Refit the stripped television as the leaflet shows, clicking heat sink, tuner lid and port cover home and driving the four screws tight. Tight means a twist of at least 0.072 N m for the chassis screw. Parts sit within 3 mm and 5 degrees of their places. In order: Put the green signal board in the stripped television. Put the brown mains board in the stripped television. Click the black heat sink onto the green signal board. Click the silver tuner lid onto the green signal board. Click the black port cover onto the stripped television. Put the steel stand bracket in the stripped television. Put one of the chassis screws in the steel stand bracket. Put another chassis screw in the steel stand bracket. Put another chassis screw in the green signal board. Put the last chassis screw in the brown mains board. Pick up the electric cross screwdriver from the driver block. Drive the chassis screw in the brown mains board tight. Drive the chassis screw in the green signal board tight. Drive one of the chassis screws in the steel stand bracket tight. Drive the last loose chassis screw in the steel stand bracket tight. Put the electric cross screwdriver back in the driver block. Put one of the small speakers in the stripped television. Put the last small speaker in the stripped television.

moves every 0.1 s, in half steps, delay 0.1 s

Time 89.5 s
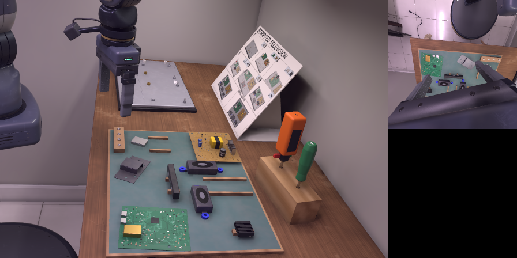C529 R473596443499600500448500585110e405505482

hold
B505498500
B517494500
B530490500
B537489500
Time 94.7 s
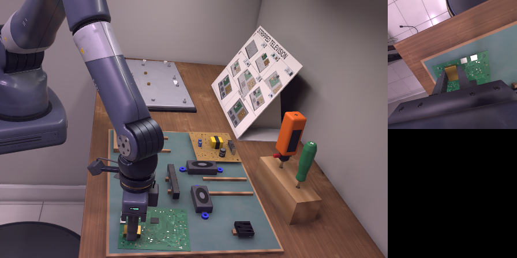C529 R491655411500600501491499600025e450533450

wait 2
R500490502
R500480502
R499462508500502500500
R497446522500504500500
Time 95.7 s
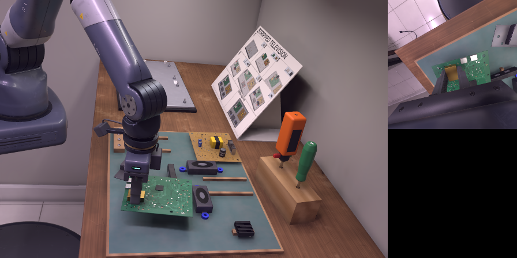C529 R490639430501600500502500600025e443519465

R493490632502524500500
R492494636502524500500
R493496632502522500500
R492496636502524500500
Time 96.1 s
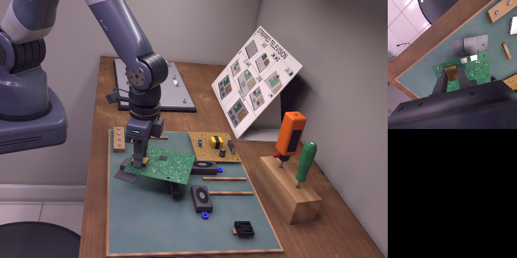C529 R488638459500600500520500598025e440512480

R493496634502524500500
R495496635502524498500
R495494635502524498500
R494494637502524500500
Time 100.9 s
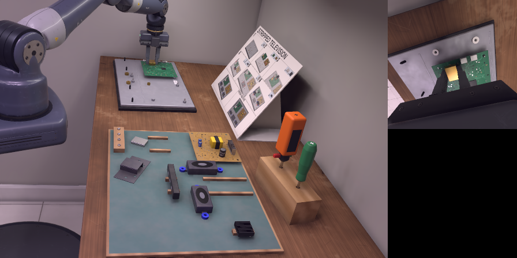C529 R478649647500600500597500522025e441564575

hold
hold
R500500498500500502512
hold
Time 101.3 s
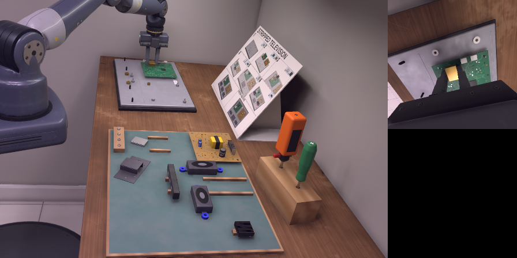C529 R478650647500600499597500522025e441565575

hold
hold
hold
hold
R501490496
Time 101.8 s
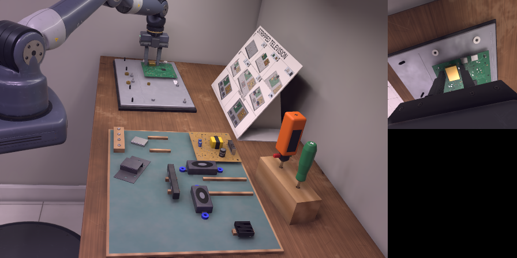C529 R478650647500600499597500522037e442566575

R501478492
R510458475
R519448452
R532450422502502500500
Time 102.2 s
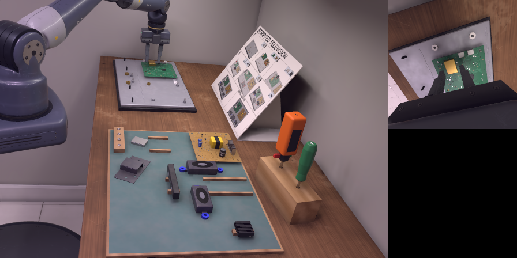C529 R480642642500600499598500522037e442557572

R542464395500502500507
R549480384
R549492382500500500500
R549496384
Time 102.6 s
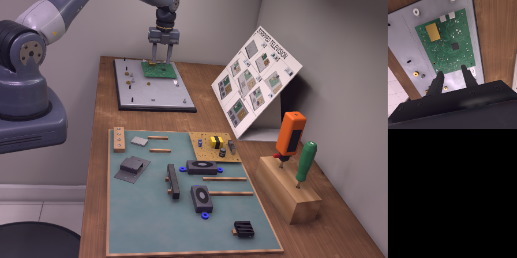C529 R492638615499600500598500521044e446540558

R549496382
R549498384500502500500
R549498382
R549500382
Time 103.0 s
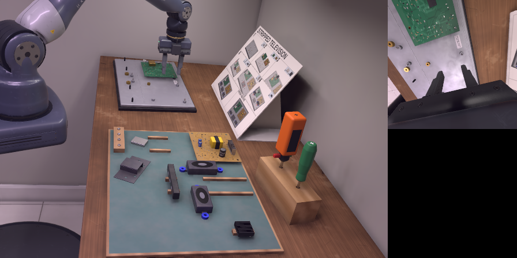C529 R502637593499600501598500520044e451532544

R547500384
R549498382498502498500
R549498384
R549498382
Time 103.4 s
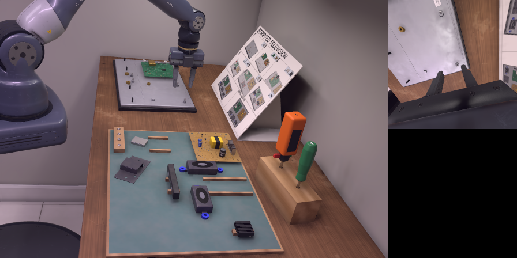C529 R513638567500600501598500520044e456528531

R547500384
R549498384500502500500
R547498386
R548500382
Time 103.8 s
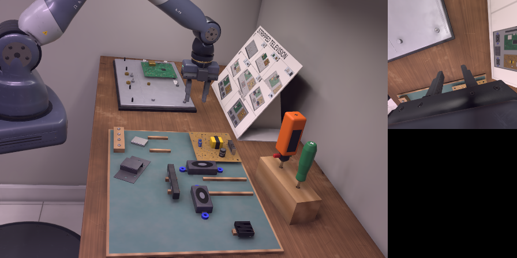C529 R524638542500600501598500519044e461527519

R547500384
R549502384
R547508388500502500500
R538522408
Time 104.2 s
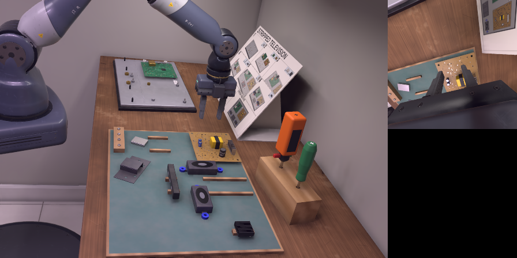C529 R535639517499600501598500518044e468531506

R528536433
R515534464498500498500
R504522486
R500510498
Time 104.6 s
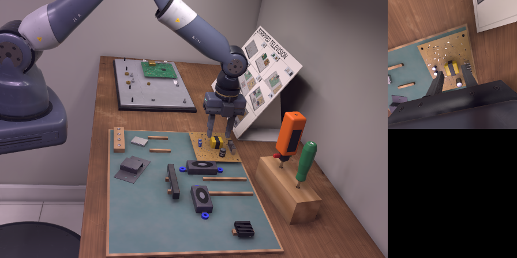C529 R540645507500600501598500518044e472535502

hold
R498498500
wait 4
R498498502
hold
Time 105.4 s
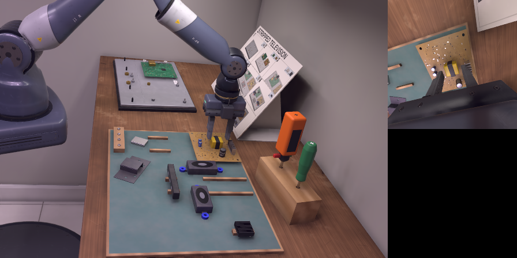C529 R540646507500600501598500518044e472536502

hold
hold
R498512500
R496524499
R496526499
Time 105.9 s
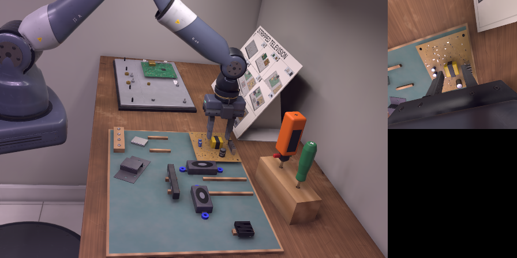C529 R539648507500600501598500518044e473537502

R498518500
R498510500
hold
hold
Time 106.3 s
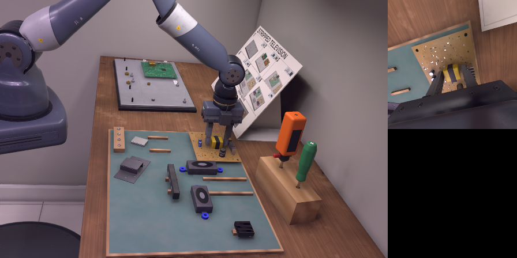C529 R539651508500600501598500518044e475538502

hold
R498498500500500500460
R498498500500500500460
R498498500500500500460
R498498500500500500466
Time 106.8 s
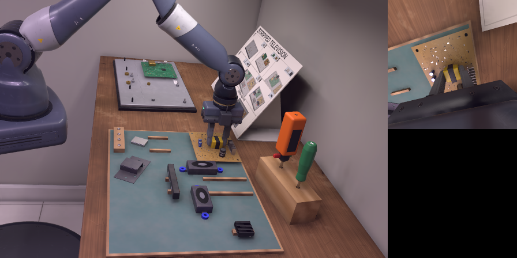C529 R539651508500600501598500518033e474538502

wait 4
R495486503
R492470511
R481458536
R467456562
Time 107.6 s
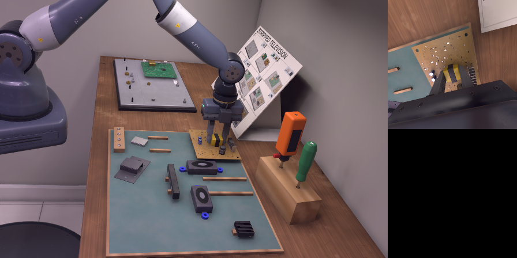C529 R538648509500600501598500518034e472535504

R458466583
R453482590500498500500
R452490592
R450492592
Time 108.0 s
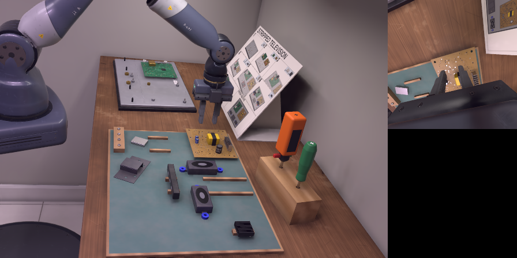C529 R529642528500600500598500519022e464529514

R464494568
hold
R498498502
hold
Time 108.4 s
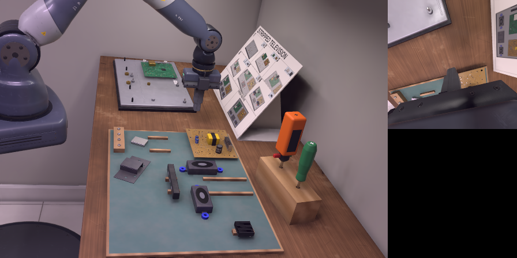C529 R523641539500600500598500519000e462527518

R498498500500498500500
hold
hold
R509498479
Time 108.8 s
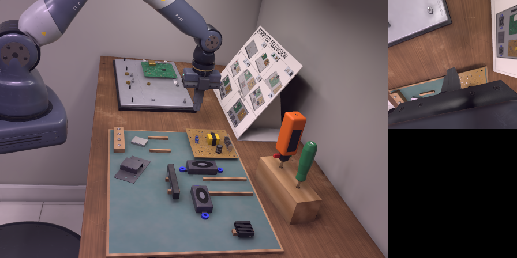C529 R523641539500600500598500520000e462527518

R520498458
R532500432500502500500
R541500413500502500540
R544504407502502500540
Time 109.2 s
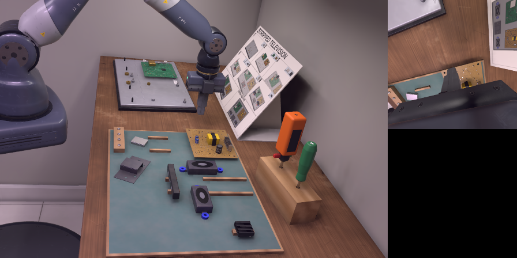C529 R529641528500600500598500519000e465529511

R540510417500502500540
R529520440500500500533
R515526466500500500500
R506518485
